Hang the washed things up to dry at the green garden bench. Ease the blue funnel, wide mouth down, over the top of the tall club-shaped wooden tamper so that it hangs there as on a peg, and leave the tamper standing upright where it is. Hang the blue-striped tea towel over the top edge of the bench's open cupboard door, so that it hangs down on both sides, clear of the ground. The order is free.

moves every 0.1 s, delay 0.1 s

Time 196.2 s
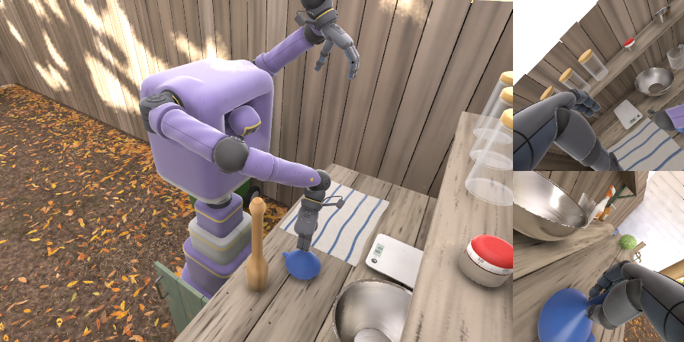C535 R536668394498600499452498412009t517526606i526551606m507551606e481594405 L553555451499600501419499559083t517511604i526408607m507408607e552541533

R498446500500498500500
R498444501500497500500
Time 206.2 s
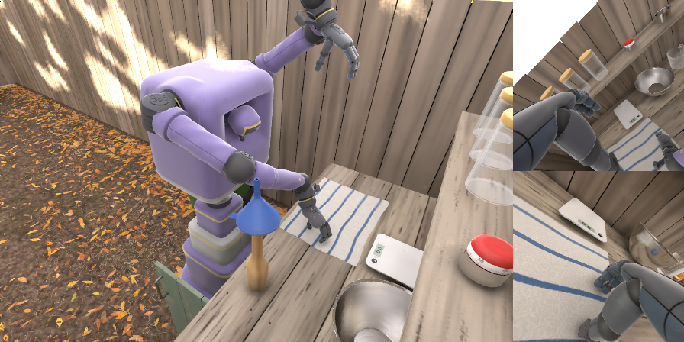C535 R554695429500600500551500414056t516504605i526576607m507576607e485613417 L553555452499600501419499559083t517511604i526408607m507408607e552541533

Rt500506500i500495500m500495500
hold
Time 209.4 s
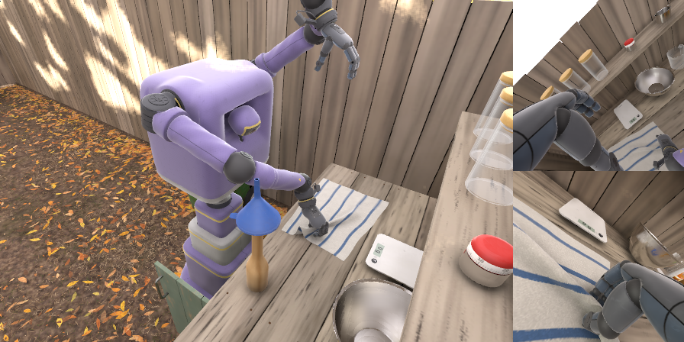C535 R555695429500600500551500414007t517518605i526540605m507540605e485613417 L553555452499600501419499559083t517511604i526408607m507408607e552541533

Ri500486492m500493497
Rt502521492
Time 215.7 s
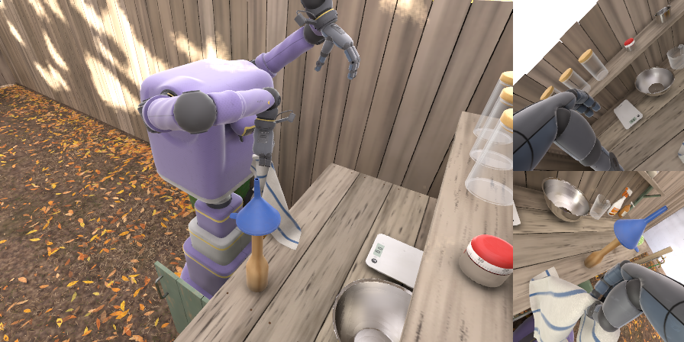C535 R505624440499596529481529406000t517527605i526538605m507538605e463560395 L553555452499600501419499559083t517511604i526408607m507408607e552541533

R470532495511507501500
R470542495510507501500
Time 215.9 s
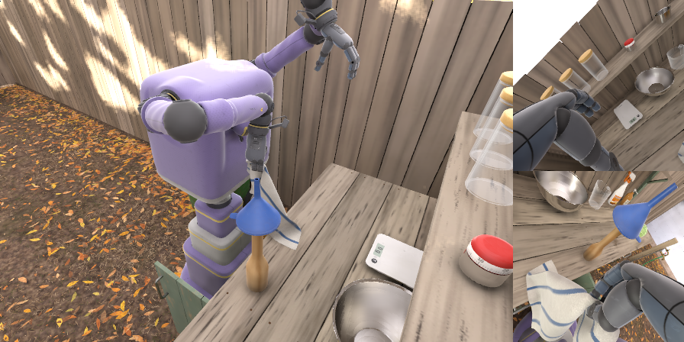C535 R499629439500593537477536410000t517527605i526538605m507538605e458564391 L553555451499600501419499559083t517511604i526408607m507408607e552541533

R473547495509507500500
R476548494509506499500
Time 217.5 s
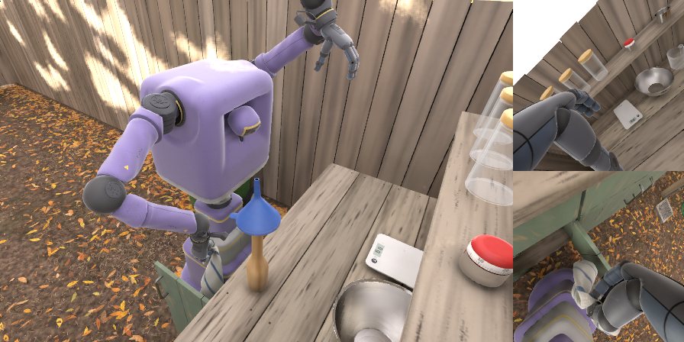C535 R454707416522568570458572444000t517527605i526538605m507538605e406607381 L553555451499600501419499559083t517511604i526408607m507408607e552541533

R460516469505504498500
R464509468503504498500
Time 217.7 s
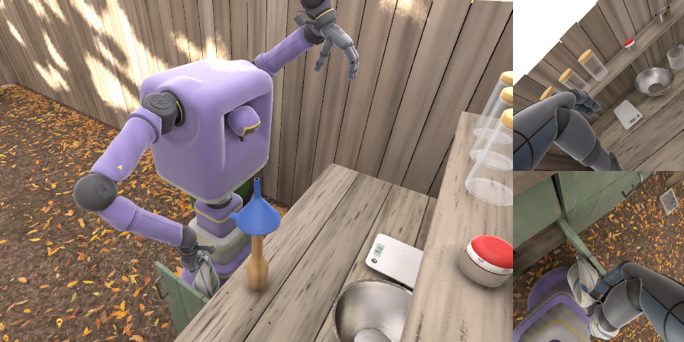C535 R445711410525564572457575449000t517527605i526538605m507538605e400606382 L553555451499600501419499559083t517511604i526408607m507408607e552541533

R468504467499503499500
R473505467496501500500
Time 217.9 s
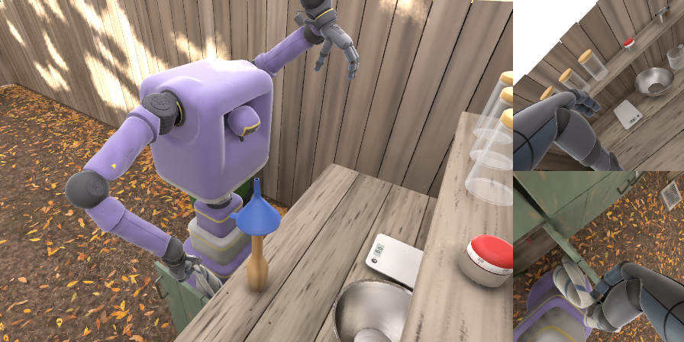C535 R438713403529562573457576452000t517527605i526538605m507538605e395605383 L553555451499600501419499559083t517511604i526408607m507408607e552541533

R476509468493501501500
R478515469492501501500
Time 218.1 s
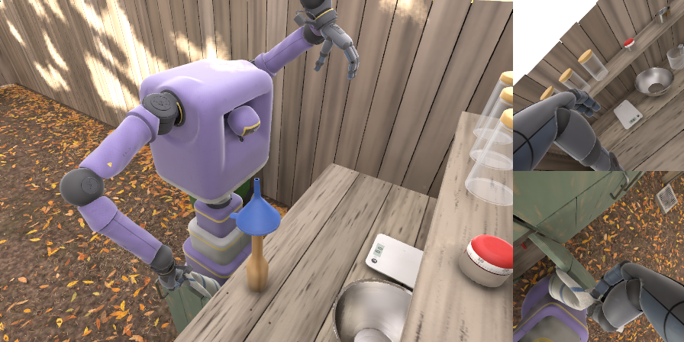C535 R432715395529565570456574449000t517527605i526538605m507538605e392604384 L553555451499600501419499559083t517511604i526408607m507408607e552541533

R479521471492501501500
R481526474492501501500
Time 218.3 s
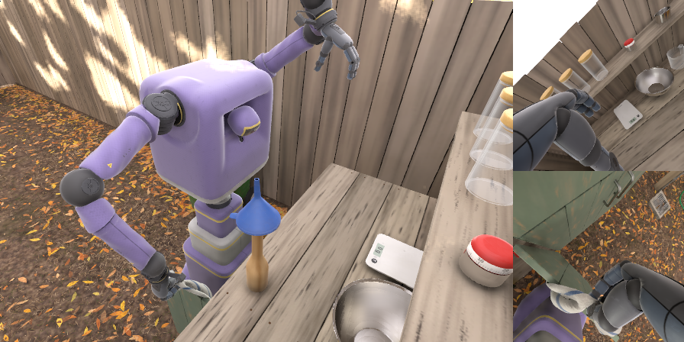C535 R427719388529569566455571445000t517527605i526538605m507538605e392604385 L553555451499600501419499559083t517511604i526408607m507408607e552541533

R483530477491501501500
R486533481491502501500
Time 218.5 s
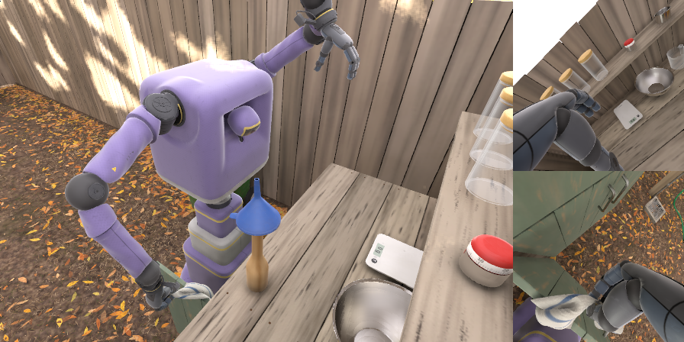C535 R423725383529573562454567442000t517527605i526538605m507538605e394607385 L553555451499600501419499559083t517511604i526408607m507408607e552541533

R488536485492502501500
R491539489492501501500
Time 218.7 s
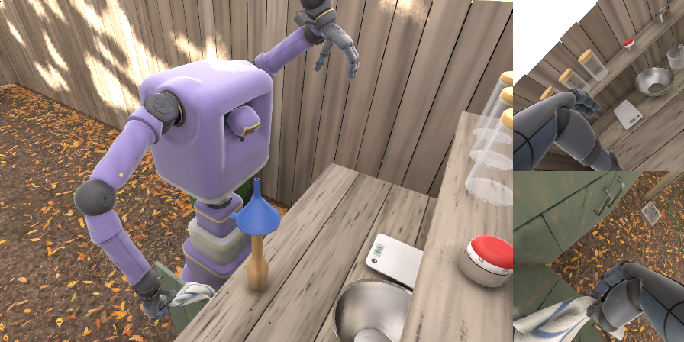C535 R420733378529577557453563439000t517527605i526538605m507538605e397613385 L553555451499600501419499559083t517511604i526408607m507408607e552541533

R494541494492501502500
R499542499492501502500
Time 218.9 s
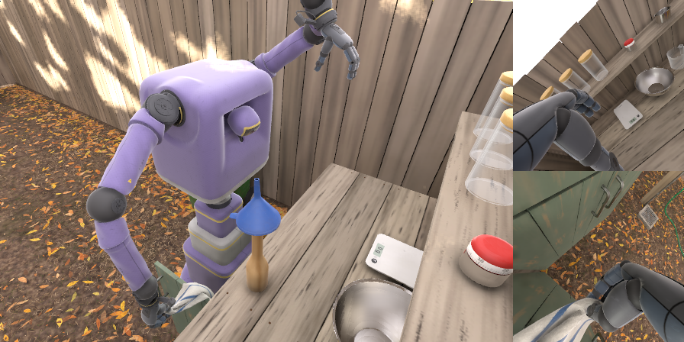C535 R418742376529580552452559436000t517527605i526538605m507538605e401620387 L553555451499600501419499559083t517511604i526408607m507408607e552541533

R502541503492502501500
R504536506492501501500
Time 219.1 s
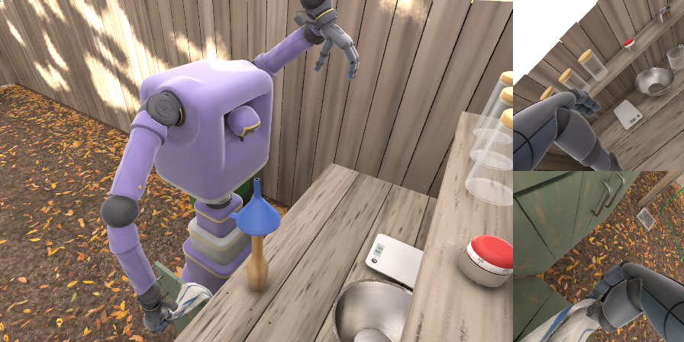C535 R419751376528583548450555433000t517527605i526538605m507538605e406629390 L553555451499600501419499559083t517511604i526408607m507408607e552541533

R505529508494501501500
R505520507496501500500
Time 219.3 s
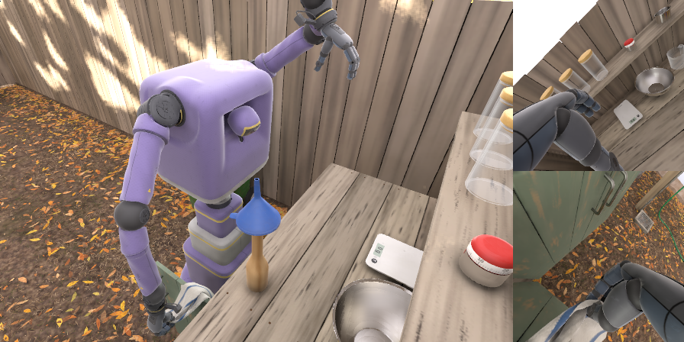C535 R419759377528586543450551431000t517527605i526538605m507538605e410637395 L553555451499600501419499559083t517511604i526408607m507408607e552541533

R503512506497501500500
hold
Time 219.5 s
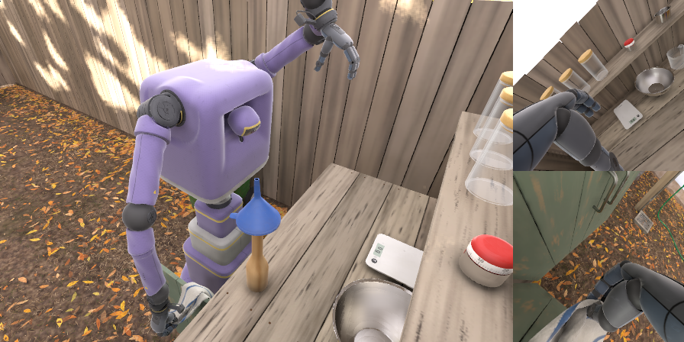C535 R420763378529587541449550430000t517527605i526538605m507538605e412642399 L553555451499600501419499559083t517511604i526408607m507408607e552541533

R501500502
hold
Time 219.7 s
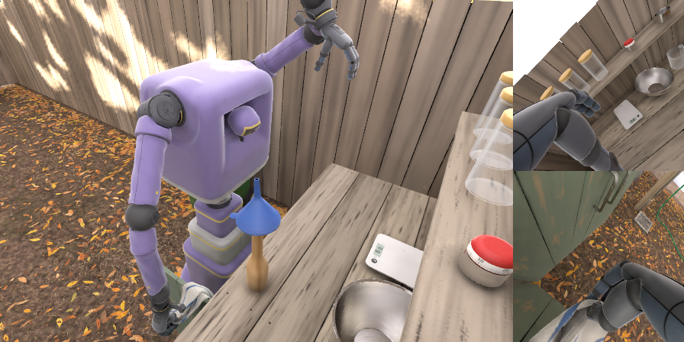C535 R421764379528587540449549430000t517527605i526538605m507538605e413644401 L553555451499600501419499559083t517511604i526408607m507408607e552541533

hold
hold
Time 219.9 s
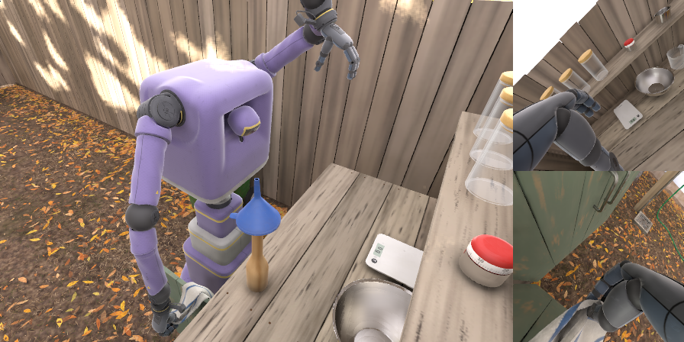C535 R421764379528587540449549430000t517527605i526538605m507538605e414644401 L553555451499600501419499559083t517511604i526408607m507408607e552541533

hold
hold
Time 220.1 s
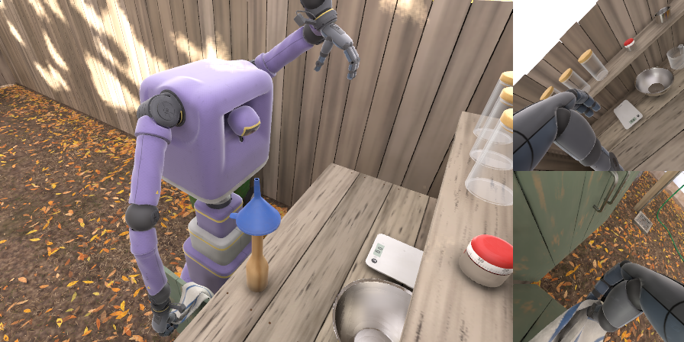C535 R421764379528587540449549430000t517527605i526538605m507538605e414644401 L553555451499600501419499559083t517511604i526408607m507408607e552541533

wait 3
Rt502521492i500489492m500496497
Rt501509497i500503498m500508500
Rt500495501i500520502m500518502
Rt499489501i500525502m500521502
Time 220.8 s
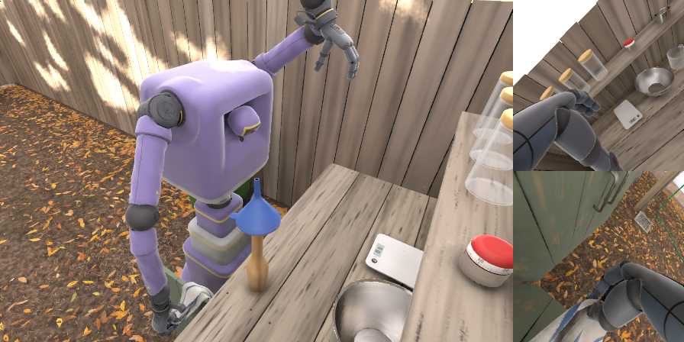C535 R421764379528587540449549430000t517529604i526541605m507541605e414644401 L553555451499600501419499559083t517511604i526408607m507408607e552541533

Rt499485502i500523501m500518501
Rt500491501i500512500m500512500
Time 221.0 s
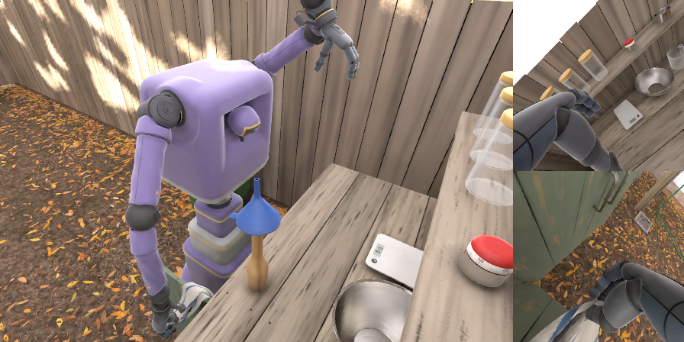C535 R421764379528587540449549430018t517523605i526556607m507556607e414644401 L553555451499600501419499559083t517511604i526408607m507408607e552541533

R500498501
hold
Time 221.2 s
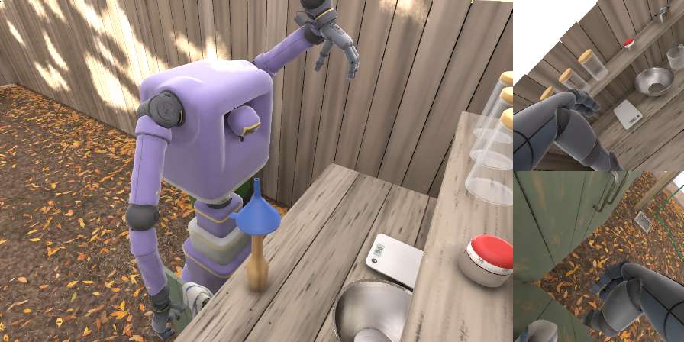C535 R421764379528587540449549430031t517517606i526563606m507563606e414644401 L553555451499600501419499559083t517511604i526408607m507408607e552541533

hold
hold
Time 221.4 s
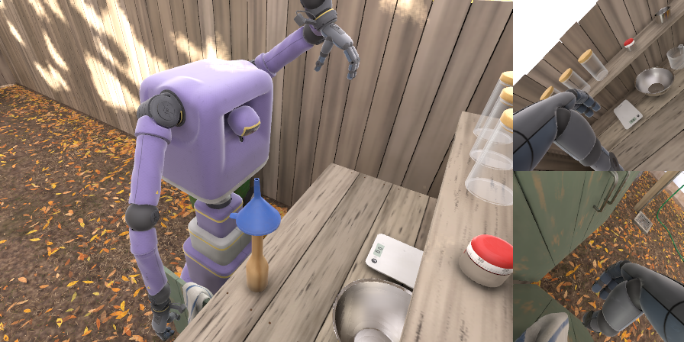C535 R421764379528587540449549430032t517516606i526564607m507564607e414644401 L553555451499600501419499559083t517511604i526408607m507408607e552541533

R500493499t500489500i500511500m500511500
R499485496502499500500t500484500i500516500m500516500
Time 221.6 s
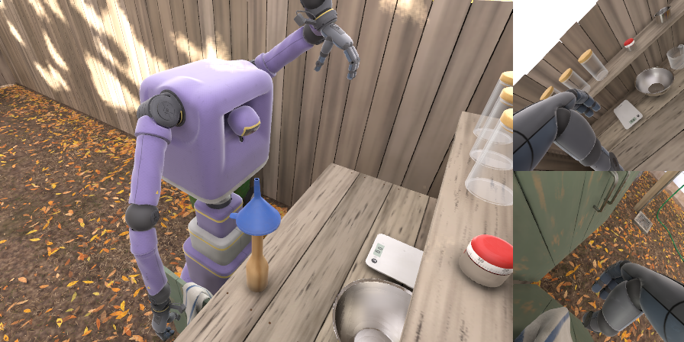C535 R421764379528587540448549430033t517516606i526564607m507564607e414644401 L553555451499600501419499559083t517511604i526408607m507408607e552541533

R499475493504499500500
R500465490505499499500
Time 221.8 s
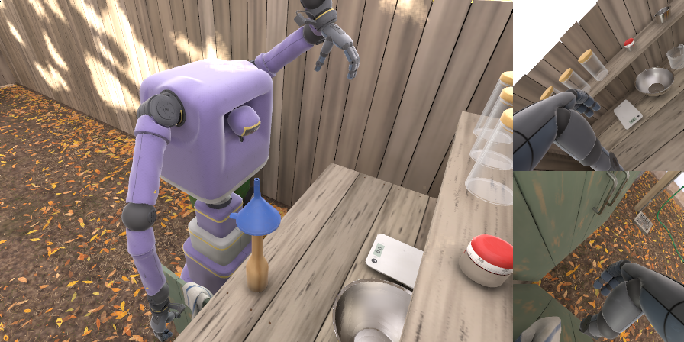C535 R420760377528586542449550430054t517506606i526575607m507575607e413641398 L553555451499600501419499559083t517511604i526408607m507408607e552541533

R501458487506499499500
R501455486507499499500
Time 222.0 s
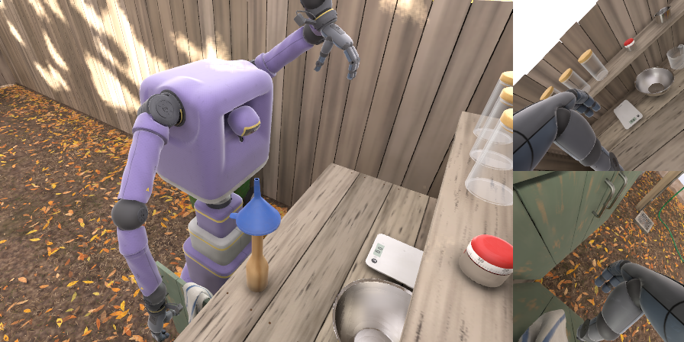C535 R421752375528585545450553432063t517501606i526580607m507580607e410634393 L553555451499600501419499559083t517511604i526408607m507408607e552541533

R501456487507499499500
R500461489505499499500
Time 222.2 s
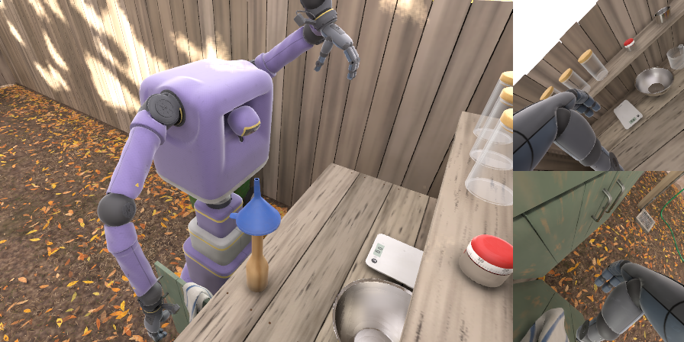C535 R421743371529582550451557434064t517500606i526580607m507580607e405626389 L553555451499600501419499559083t517511604i526408607m507408607e552541533

R500470492504499499500
R500479495
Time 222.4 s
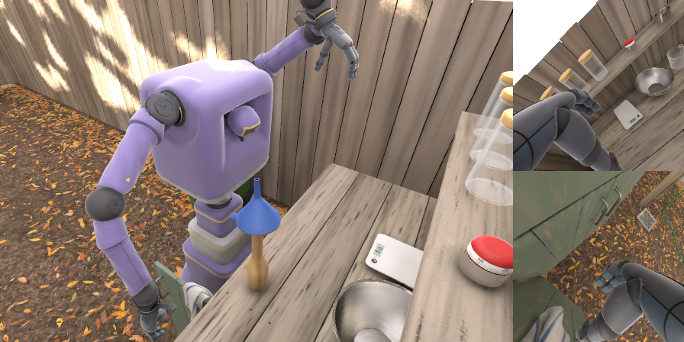C535 R421735369529580553452560436064t517500606i526580607m507580607e401620387 L553555451499600501419499559083t517511604i526408607m507408607e552541533

R500487498
R500494500501500500500
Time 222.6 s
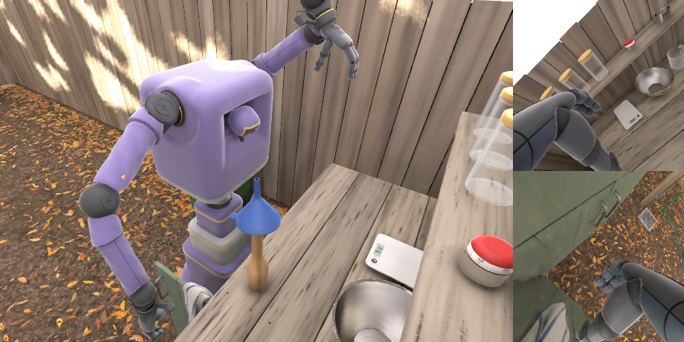C535 R421732368529579554452561437064t517500606i526580607m507580607e398616386 L553555451499600501419499559083t517511604i526408607m507408607e552541533

R500498501
hold
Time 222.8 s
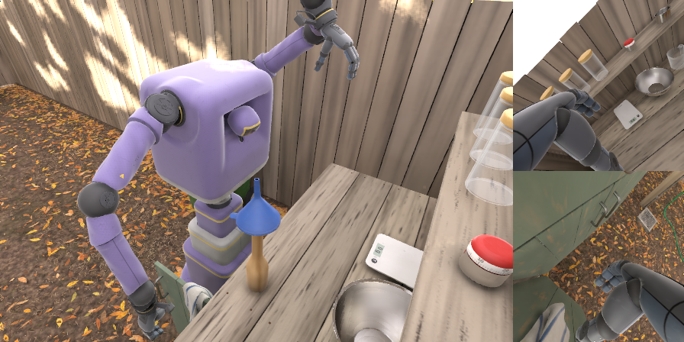C535 R421731368529579555452561437064t517500606i526580607m507580607e398615386 L553555451499600501419499559083t517511604i526408607m507408607e552541533

hold
hold
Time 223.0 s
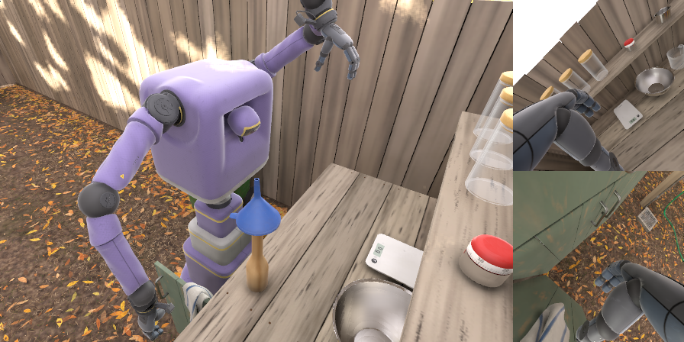C535 R421731368529579555452561437064t517500606i526580607m507580607e398616386 L553555451499600501419499559083t517511604i526408607m507408607e552541533

hold
hold
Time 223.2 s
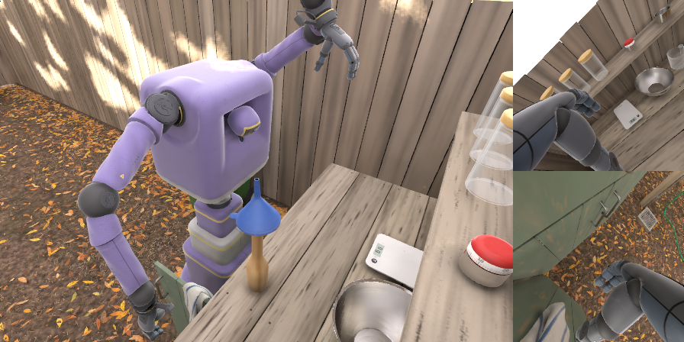C535 R421731368529579555452561437064t517500606i526580607m507580607e398616386 L553555451499600501419499559083t517511604i526408607m507408607e552541533

hold
hold
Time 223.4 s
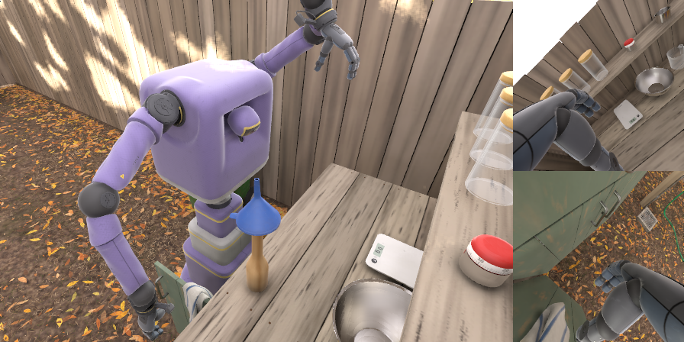C535 R421731368529579555452561437064t517500606i526580607m507580607e398616386 L553555451499600501419499559083t517511604i526408607m507408607e552541533

hold
hold
